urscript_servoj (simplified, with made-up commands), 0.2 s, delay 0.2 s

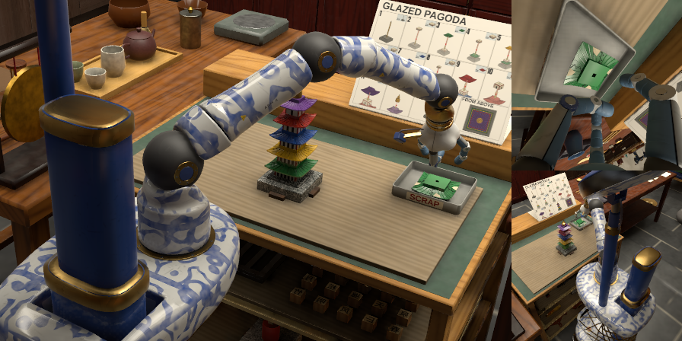R joints 28 57 -11 60 34 46 -54, 673 -335 901, 44 1 -90, 90 2 44, 56, tips 0 17 121, 39 22 147, -39 22 147. Torso joints 523. Base. Camera -944 -722 1777, 76 42 -50, 50 -87 4
servoj([0.4962, 0.9909, -0.1937, 1.0514, 0.5865, 0.8050, -0.9445])
rq_move(155)
set_thumb([0.000, 0.017, 0.121])
set_index([0.039, 0.022, 0.147])
set_middle([-0.039, 0.022, 0.147])
set_torso([0.523])
set_base([0.000, 0.000, 0.0000])

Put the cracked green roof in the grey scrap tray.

servoj([0.5180, 0.7773, -0.2050, 1.2084, 0.5541, 0.8748, -0.9616])
rq_move(156)
set_thumb([0.000, 0.016, 0.122])
set_base([0.000, 0.000, -0.0001])
